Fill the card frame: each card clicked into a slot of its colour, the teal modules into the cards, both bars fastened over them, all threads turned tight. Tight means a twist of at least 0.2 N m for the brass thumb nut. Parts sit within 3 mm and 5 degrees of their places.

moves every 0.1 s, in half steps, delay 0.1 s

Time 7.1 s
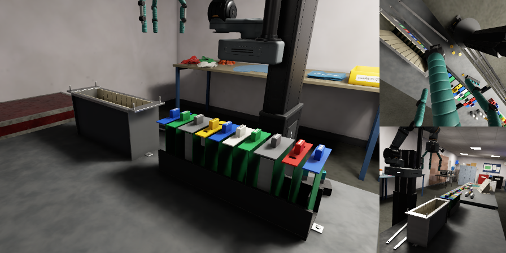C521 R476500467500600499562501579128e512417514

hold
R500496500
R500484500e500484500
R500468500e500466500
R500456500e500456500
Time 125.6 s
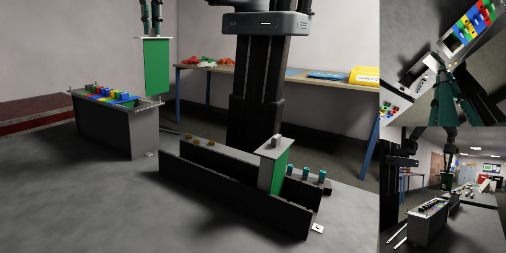C521 R470498436500600499421501561019e500394477

R416500566
R426504560
R438512550
R461522530
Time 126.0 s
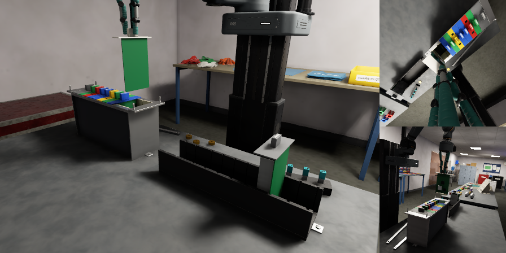C521 R453499450500600500421501561019e491397484

R485528513
R499522502
R501512498500500500500
hold
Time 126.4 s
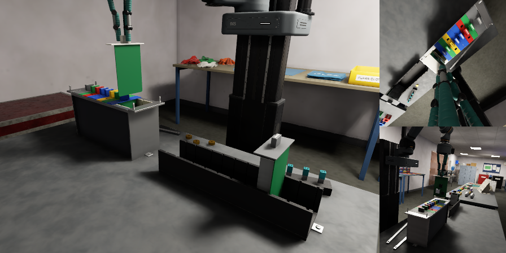C521 R449504452500600500421500561019e488399483

R500502500
hold
hold
hold
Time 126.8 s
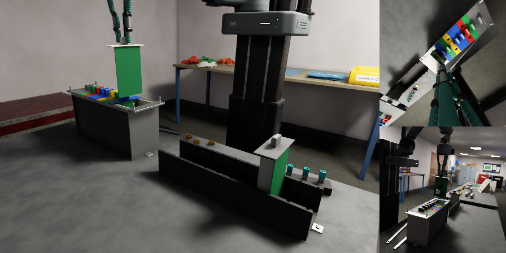C521 R449505452500600500421500562019e488399483

hold
R501516503
R503530504500498500500
R503532504
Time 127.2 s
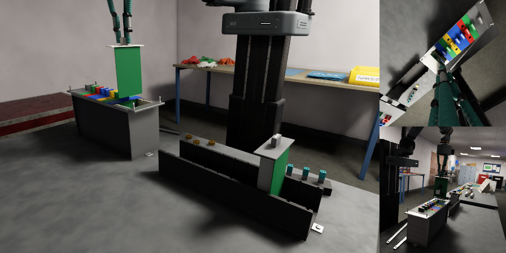C521 R449507453500600500421500561019e487400483

R500524500
R502520501
R502518501
hold
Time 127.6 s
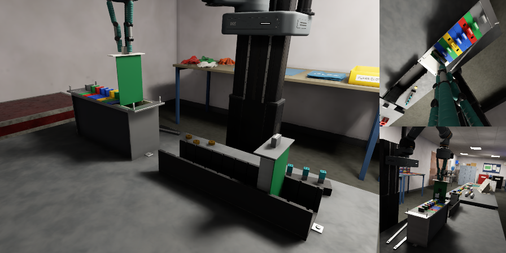C521 R449513453500600500421500561019e485402481

R500502500
hold
hold
R500524500
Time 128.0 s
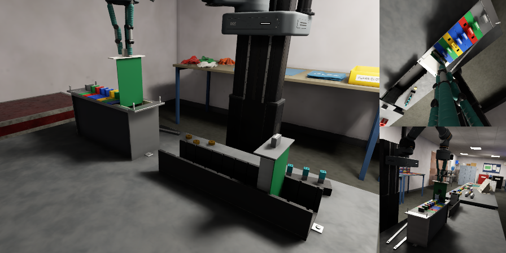C521 R449513453500600500421500561019e485402481

R500552500
R501570498
R501580498
R503584499
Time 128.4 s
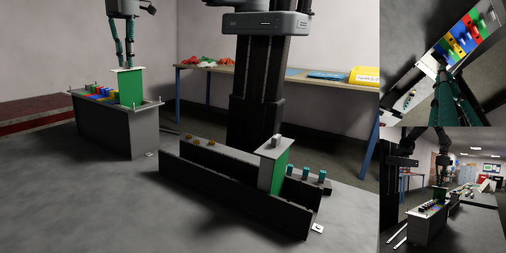C521 R449525453500600500421500561019e481407478

R502584501
R503578499
R503572499
R503568499
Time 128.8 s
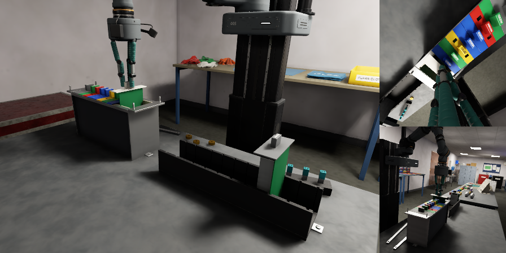C521 R449541453499600500421500561019e475418474

R504560497
R504552497
R504546497
R504534497
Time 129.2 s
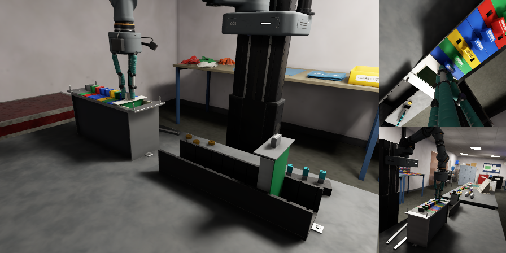C521 R449551453499600499421500561019e472426471

hold
hold
R504508497
R504496497e505498504
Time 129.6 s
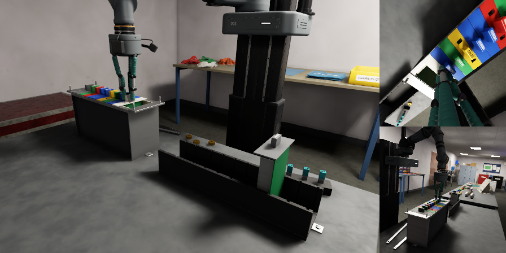C521 R449551453499600499421500561019e472426471

R504494497e505498504
Re502502501
hold
hold
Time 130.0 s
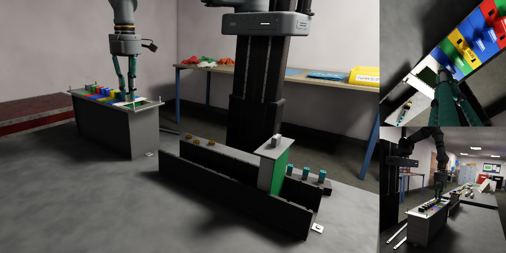C521 R449551453499600499421500561019e472426472

R504494497503498499510
R504494497503498499507
R504496497
hold
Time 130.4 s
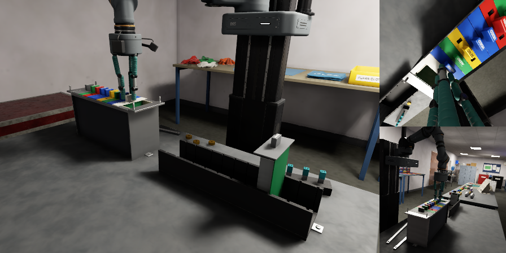C521 R449551453500600501421499561027e473426472

R501494498
R501474498
R504454497500500500505
R518442486
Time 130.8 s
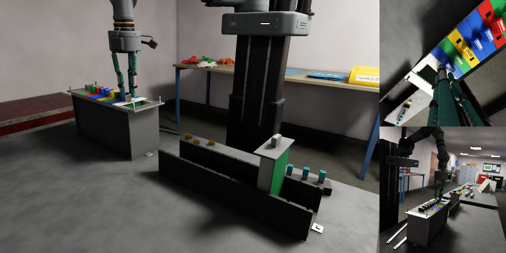C521 R449547453500600500421499561027e473424472

R538446472
R559470453
R575492439
R582500433
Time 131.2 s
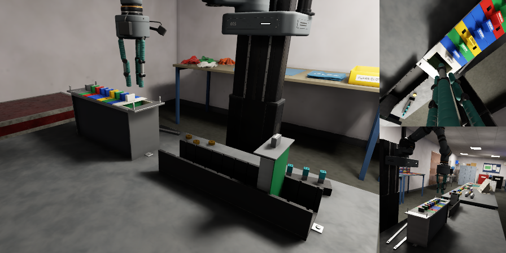C521 R459538445500600500421499561032e481415470

R581500435
R582500438
R583500436
R581500435
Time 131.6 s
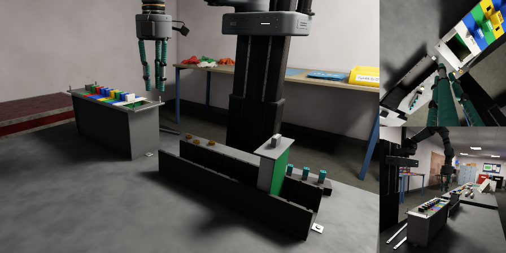C521 R480538430500600501421499561032e495414455

R581500435498500499500
R581500435
R581500435
R581500435
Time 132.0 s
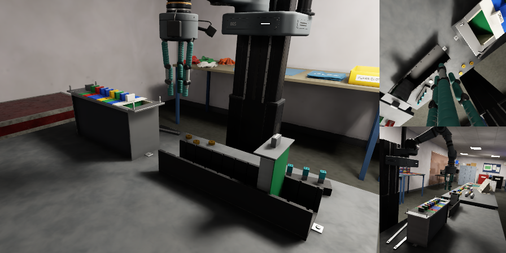C521 R496538417500600500421500561032e505414447

R581500435
R581502435
R581500435
R579500434
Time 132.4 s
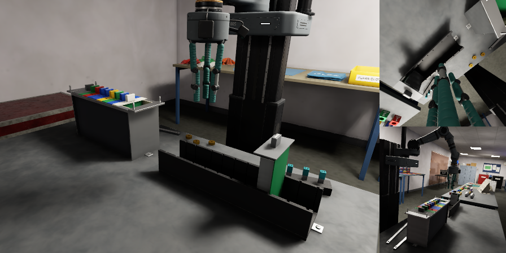C521 R516538401500600500421500561032e522416435

R581500435
R581500435
R581500435
R579500434
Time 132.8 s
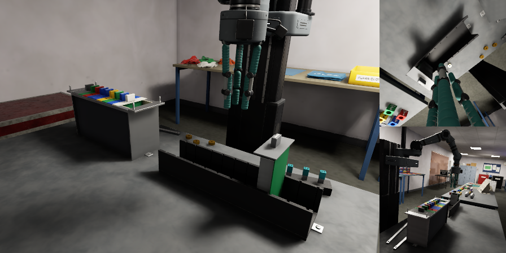C521 R532538389500600500421500561032e532419429

R577502438500502500500
R568510444
R552516457497500501500
R529522477
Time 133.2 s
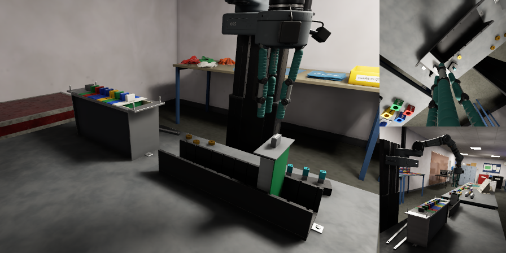C521 R548539377500600501421499562032e545426421

R511524492
R500518500
hold
R500502500
